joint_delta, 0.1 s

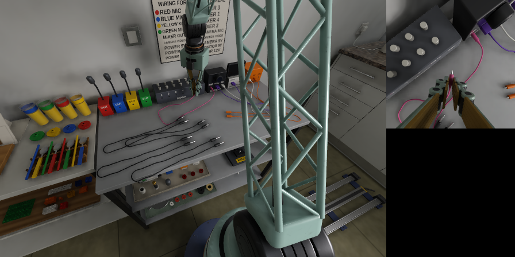R joints 8 31 106 -3 40 41, 763 -118 90, 4 -4 -100, -72 -69 0, 10. Torso joints 29. Base. Head -22 47. Camera 53 180 607, 63 -25 -74, -37 -93 0

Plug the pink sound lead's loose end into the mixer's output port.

R503492503507502407490 B500500500
